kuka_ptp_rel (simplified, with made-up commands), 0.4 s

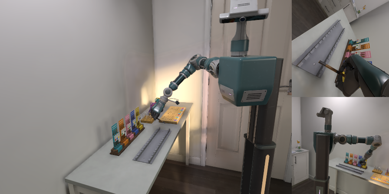R joints -13 95 -29 103 116 -12 -80, 422 -434 98, 30 -30 -91, 55 83 -9, 0, tips 17 35 106, 19 55 108, 7 43 70, -10 41 62, -21 40 56. Torso joints 792. Base. Camera 523 851 625, -3 -96 -26, -100 4 -5

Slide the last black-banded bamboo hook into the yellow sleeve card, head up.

PTP_REL {A1 9.68, A2 0.78, A3 -14.20, A4 3.83, A5 -9.77, A6 29.95, A7 -6.94}
